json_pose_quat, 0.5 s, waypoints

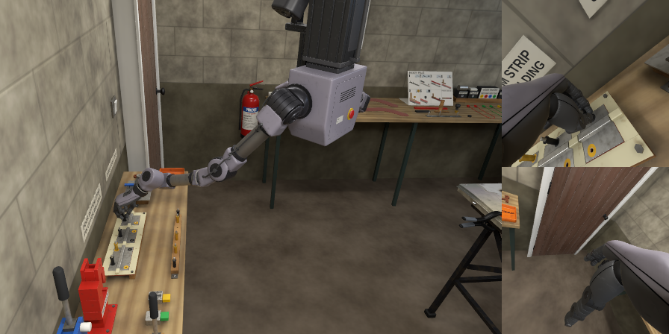R 454 -396 1217, 0 0 -100, 100 0 0, 96, tips 15 -12 123, 26 105 124, 5 106 125, -16 106 122, -40 102 103. L 590 530 900, 3 11 -99, -70 -70 -10, 0, tips 16 -40 123, 21 -52 124, 5 -57 126, -12 -43 56, -28 -40 50. Base. Camera -654 1324 1892, 53 -71 -46, -78 -62 5
{"right": {"position": [0.454, -0.396, 1.217], "rotation": [0.000, 0.707, 0.707, 0.000], "gripper": 0.096, "thumb": [0.015, -0.012, 0.123], "index": [0.026, 0.105, 0.124], "middle": [0.005, 0.106, 0.125], "ring": [-0.016, 0.106, 0.122], "little": [-0.040, 0.102, 0.103]}, "left": {"position": [0.590, 0.530, 0.900], "rotation": [0.059, -0.922, 0.381, 0.007], "gripper": 0.000, "thumb": [0.016, -0.040, 0.123], "index": [0.021, -0.052, 0.124], "middle": [0.005, -0.057, 0.126], "ring": [-0.012, -0.043, 0.056], "little": [-0.028, -0.040, 0.050]}, "base": [0.000, 0.000, 0.000]}

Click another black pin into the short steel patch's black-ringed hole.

{"right": {"position": [0.454, -0.396, 1.216]}, "left": {"position": [0.591, 0.530, 0.901], "rotation": [0.060, -0.922, 0.381, 0.006], "gripper": 0.003, "thumb": [0.016, -0.039, 0.123], "index": [0.021, -0.054, 0.124], "middle": [0.005, -0.058, 0.126], "ring": [-0.012, -0.042, 0.056], "little": [-0.027, -0.040, 0.051]}}
